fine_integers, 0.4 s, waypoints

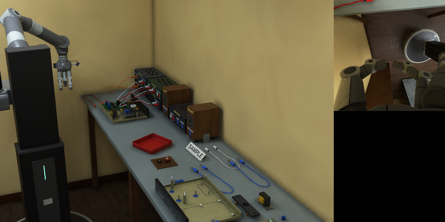R 553 -315 999, -6 1 -100, -97 22 6, 14, tips 0 -20 158, 30 124 157, 0 18 160, -30 124 157. Base. Camera -2159 326 1860, 83 -43 -36, -46 -89 0
55287,-31485,99912,19317,-24267,-714,1426,0,-1985,15789,3034,12448,15669,0,1771,16020,-3034,12445,15700,0,0,0

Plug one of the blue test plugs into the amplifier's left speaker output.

54884,-31719,100095,19377,-24283,-655,1489,0,-1990,15830,3034,12454,15661,0,1765,16046,-3034,12439,15718,-8820,734,-1776
